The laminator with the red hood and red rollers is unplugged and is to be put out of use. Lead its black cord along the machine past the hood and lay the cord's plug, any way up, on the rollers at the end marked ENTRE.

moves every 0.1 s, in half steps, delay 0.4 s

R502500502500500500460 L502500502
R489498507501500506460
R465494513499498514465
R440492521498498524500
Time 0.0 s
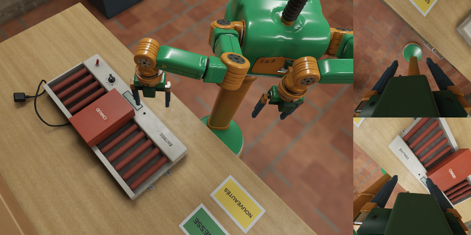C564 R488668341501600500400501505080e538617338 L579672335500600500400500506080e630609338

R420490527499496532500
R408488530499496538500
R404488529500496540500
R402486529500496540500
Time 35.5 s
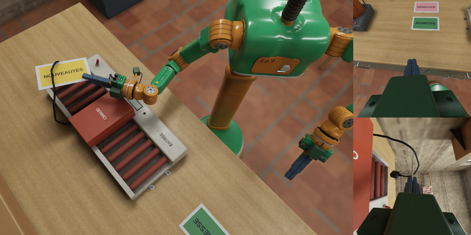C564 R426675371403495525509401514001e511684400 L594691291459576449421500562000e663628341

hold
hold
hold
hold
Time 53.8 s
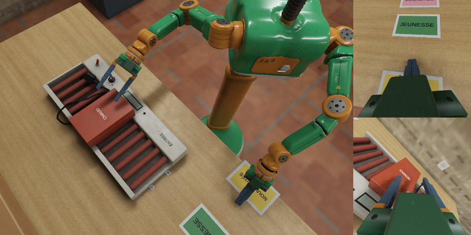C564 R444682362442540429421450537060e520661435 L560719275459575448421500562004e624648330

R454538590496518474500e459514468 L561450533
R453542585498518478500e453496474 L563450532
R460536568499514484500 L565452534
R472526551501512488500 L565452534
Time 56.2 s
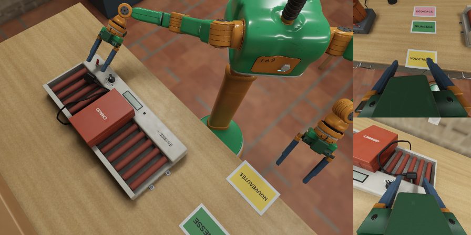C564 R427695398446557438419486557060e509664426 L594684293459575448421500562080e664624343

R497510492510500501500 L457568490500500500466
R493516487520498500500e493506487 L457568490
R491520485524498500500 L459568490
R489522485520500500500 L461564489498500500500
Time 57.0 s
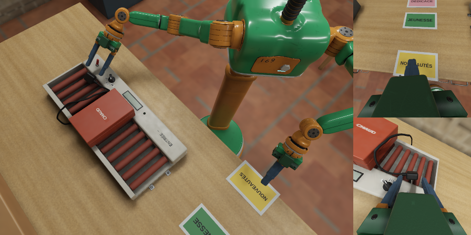C564 R424700394447566447419477553054e507665424 L577709288459575449421500562000e646641331

R496508496 L504522502
hold
hold
R504498502500500500460 L502500502
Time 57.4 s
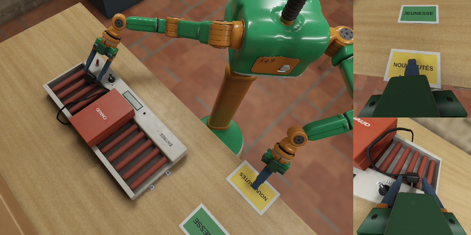C564 R422703392447567449418476553054e505666421 L575719288459575448421500562000e643648331

R504498502500500500460
R502498502500500500460
hold
R502496500
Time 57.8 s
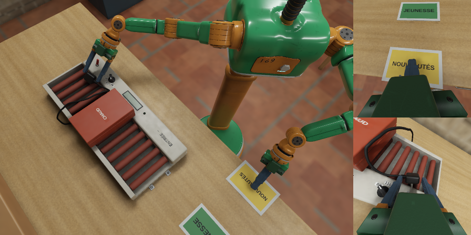C564 R422704392447567449418476553041e504666421 L575720288459575448421500562000e643649331

R504478502 L502502502
R506458503 L502506502
R506448503 L502506502
R506452503e494492501 L502504502
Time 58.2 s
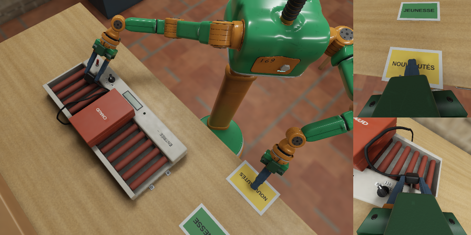C564 R421704392447567449418476553039e504665421 L575720288459575448421500562000e643649331

R504468502e493498495 L502504502
L502504502
hold
hold
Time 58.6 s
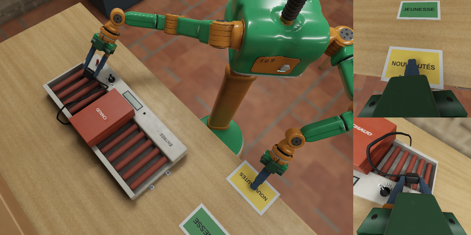C564 R422694392447568449418476553039e504663423 L575722288459575448421500562000e642650331

hold
hold
L502504500
hold
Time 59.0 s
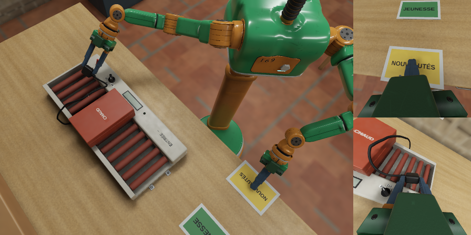C564 R422693392447567449418476553039e504663422 L575722288459575448421500562000e642650331

L498504498
L495504494
L493504491
L491502491
L489500489
L487500487
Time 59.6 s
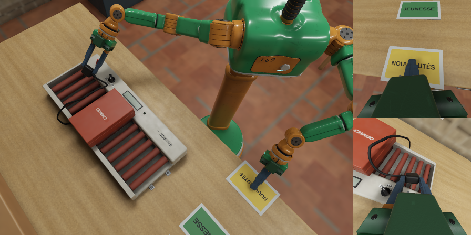C564 R422693392447567449418476553039e504663422 L575722288459575448421500562000e642651331

R504498500 L487498487
L489496489
L489494489
L487498487
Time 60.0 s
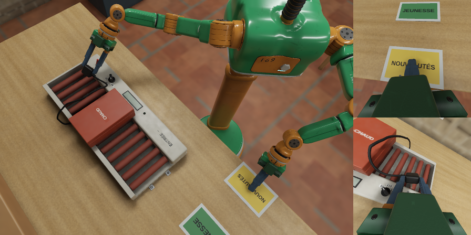C564 R422693392447567449418476553039e504663422 L572722286459575448421500562000e638650331

L485500485
L485502485
L485502485
L485502485
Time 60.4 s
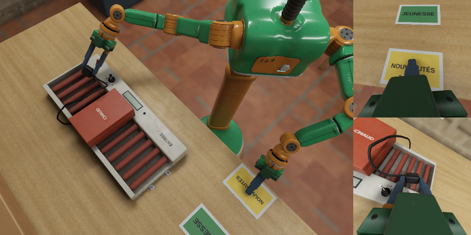C564 R422693392447567449418476553039e504663422 L570721283459575448421500562000e636650330

L485502485
L485502485
L487500489
L491498491
